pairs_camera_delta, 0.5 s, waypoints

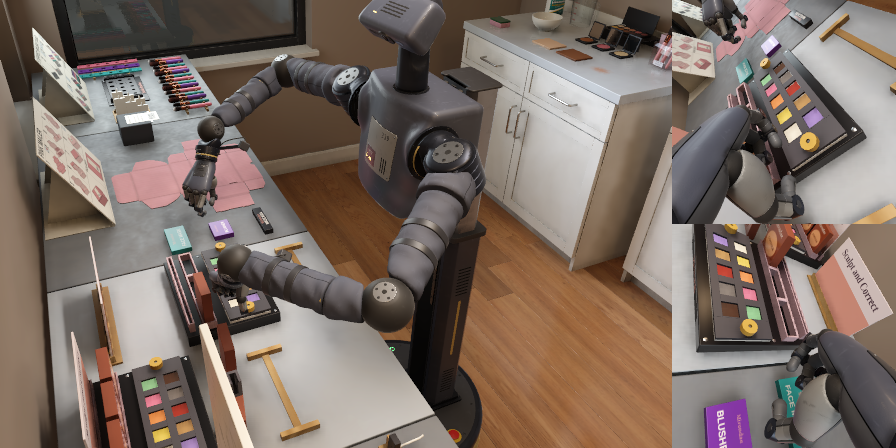R -351 -35 1673, -1 83 56, -24 54 -80, 21, tips 16 22 107, 17 73 108, 6 44 74, -10 40 66, -21 39 60. L -216 178 1370, 0 83 56, 35 53 -77, 21, tips 17 -22 106, 17 -72 108, 6 -44 74, -10 -40 66, -22 -39 60. Base. Camera 1019, 1 -83 -56

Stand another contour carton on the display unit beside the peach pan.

R: position x=-26 y=-39 z=+44 rotation rx=+0.2 ry=+1.9 rz=+1.3 grip=+1 thumb thumb_x=+0 thumb_y=+0 thumb_z=+0 index index_x=+0 index_y=+0 index_z=+0 middle middle_x=+0 middle_y=+0 middle_z=+0 ring ring_x=+0 ring_y=+0 ring_z=+0 little little_x=+0 little_y=+0 little_z=+0 | L: position x=-12 y=+0 z=-63 rotation rx=+0.3 ry=-25.8 rz=-17.5 grip=-1 thumb thumb_x=+0 thumb_y=+0 thumb_z=+0 index index_x=+0 index_y=+0 index_z=-1 middle middle_x=-1 middle_y=+0 middle_z=+0 ring ring_x=+0 ring_y=+0 ring_z=+0 little little_x=+0 little_y=+0 little_z=+0 | base forward=+0 left=+0 turn_left=+0.0
